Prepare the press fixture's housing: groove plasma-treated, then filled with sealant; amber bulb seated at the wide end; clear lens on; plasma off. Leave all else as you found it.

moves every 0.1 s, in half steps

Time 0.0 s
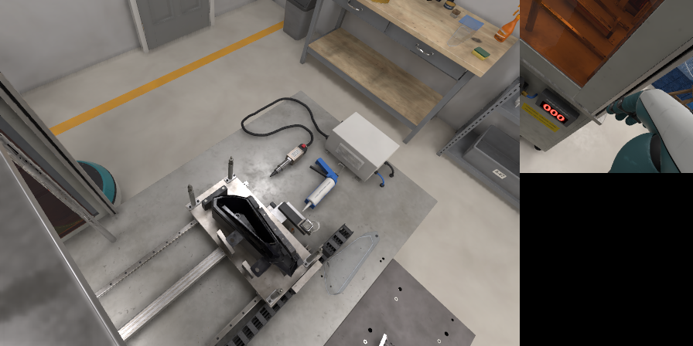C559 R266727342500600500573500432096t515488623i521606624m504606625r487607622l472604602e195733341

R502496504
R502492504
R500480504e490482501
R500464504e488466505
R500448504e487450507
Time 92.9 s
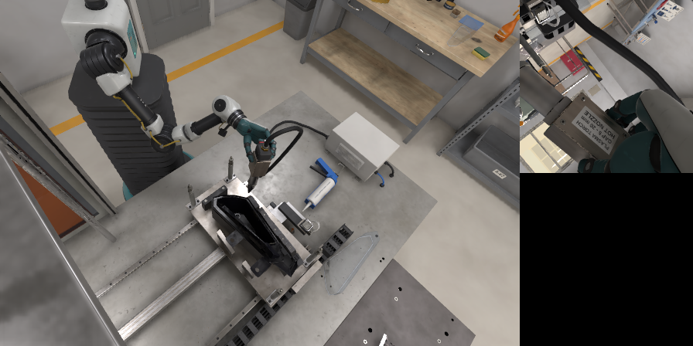C559 R519689378515492401595529512044t526523627i524583628m504580626r485573621l478542579e429731423

Rl500501501
Rl500499500
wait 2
Rl502497493
hold
Rl501498495
Rl500499500
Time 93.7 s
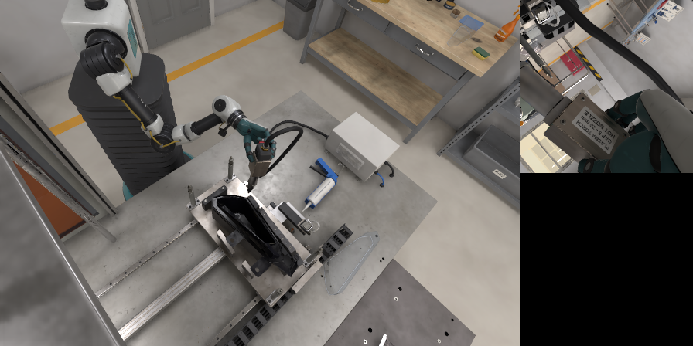C559 R519689378515492401595529512044t526523627i524583628m504580626r485573621l480539572e429731423

Rl500500499
Rl501500498
Rl501500497
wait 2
Rl499498494
hold
Rl499498495
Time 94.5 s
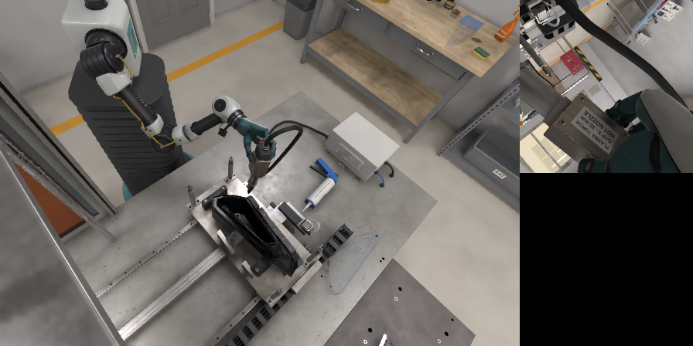C559 R519689378515492401595529512044t525523627i524583628m504580626r485574621l480537565e429731423

hold
hold
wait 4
R506460497501496506500
R513434491501490512500
R513434493
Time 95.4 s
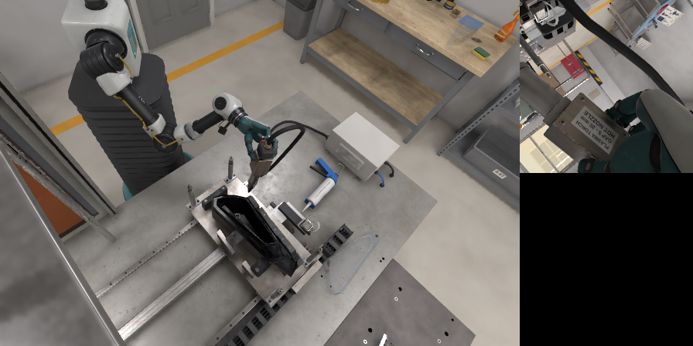C559 R520686378516493402594531513044t525523627i524583628m504580626r485574621l479536563e433728422

R504472498502496504500
R498490502
hold
hold
hold
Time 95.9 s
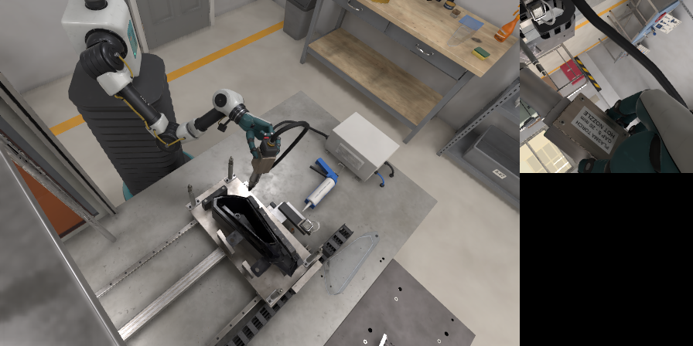C559 R522681377520494402592534517044t525523627i524583628m504580626r485574621l479536563e435726421

hold
B502501502
B508503511
B518507524
B529512538
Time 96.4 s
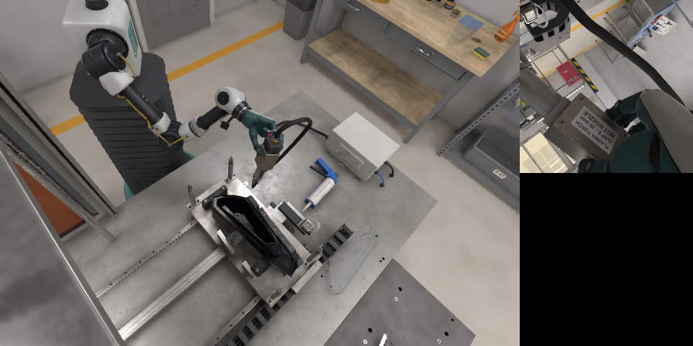C559 R527681382523494403592534520044t525523627i524583628m504580626r485574621l479536563e441726424

B536516548
B541519554
B542519555
B538517550
B531514542
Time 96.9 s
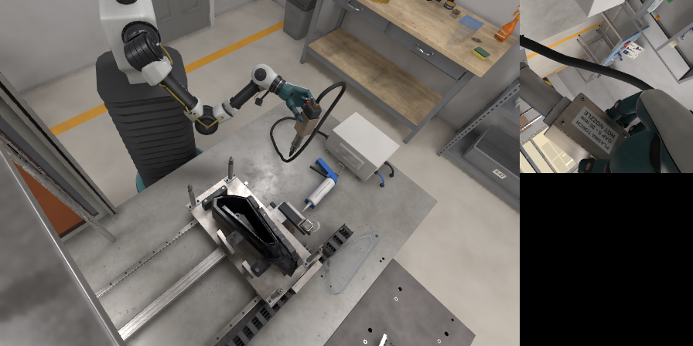C559 R564682423540494408587535535044t525523627i524583628m504580626r485574621l479536563e469726448

B522510530
B511505515
B507502509
B512501515
B522502528
